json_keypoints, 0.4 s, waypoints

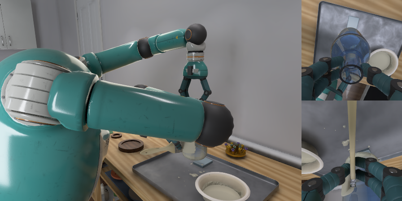R 399 29 130, 56 6 -83, -4 100 5, 1, tips 0 -8 145, 12 10 146, -12 10 146. L 470 43 279, 0 0 -100, 60 -80 0, 26, tips 0 22 146, 12 -20 145, -12 -21 146. Base. Camera 160 -648 447, 21 96 -21, 98 -22 -3
{"right": {"points": [331.7, 21.5, 229.0, 399.4, 18.2, 129.4, 398.5, 39.4, 130.4], "thumb": [0.0, -8.1, 145.4], "index": [11.5, 10.4, 146.0], "middle": [-11.5, 10.0, 146.0]}, "left": {"points": [469.8, 42.9, 398.6, 483.8, 25.1, 278.6, 456.2, 61.7, 278.7], "thumb": [0.0, 22.2, 146.0], "index": [11.5, -20.3, 145.3], "middle": [-11.5, -21.2, 146.0]}, "base": [0.0, 0.0, 0.000]}

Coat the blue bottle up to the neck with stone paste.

{"right": {"points": [330.6, 34.1, 229.4, 397.8, 25.7, 129.9, 398.6, 45.6, 130.8], "thumb": [0.0, 19.4, 128.4], "index": [11.5, -15.3, 131.2], "middle": [-11.5, -12.7, 134.2]}, "left": {"points": [469.8, 42.9, 401.0, 485.1, 42.2, 281.0, 454.0, 43.5, 281.0], "thumb": [0.0, -9.0, 130.9], "index": [11.5, 4.3, 134.8], "middle": [-11.5, 2.6, 136.6]}, "base": [-0.1, 0.2, 0.000]}
